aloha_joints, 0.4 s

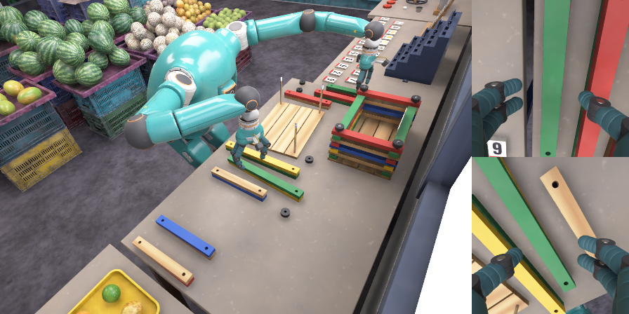R joints 89 100 -47 121 -75 94 -3, 419 -337 904, -1 -1 -100, -63 -77 1, 61, tips 0 -40 146, 12 39 147, -12 39 147. L joints 114 59 -75 58 -86 93 -74, 660 296 866, 0 1 -100, -14 -99 -1, 62, tips 0 40 145, 12 -39 147, -12 -39 147. Torso joints 354. Base. Camera 745 -940 1585, -39 61 -69, 89 45 -10
[1.992, 1.038, -1.315, 1.012, -1.493, 1.621, -1.292, 0.49, 0.000, 0.040, 0.145, 0.012, -0.039, 0.147, -0.012, -0.039, 0.147, 1.555, 1.749, -0.814, 2.115, -1.301, 1.638, -0.058, 0.49, 0.000, -0.040, 0.146, 0.012, 0.039, 0.147, -0.012, 0.039, 0.147, 0.354, 0.000, 0.000, 0.000]

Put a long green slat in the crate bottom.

[1.992, 1.041, -1.315, 1.019, -1.495, 1.619, -1.288, 0.49, 0.000, 0.040, 0.145, 0.012, -0.039, 0.147, -0.012, -0.039, 0.147, 1.515, 1.650, -0.825, 2.082, -1.393, 1.620, -0.389, 0.49, 0.000, -0.040, 0.146, 0.012, 0.039, 0.147, -0.012, 0.039, 0.147, 0.354, 0.000, 0.000, 0.000]
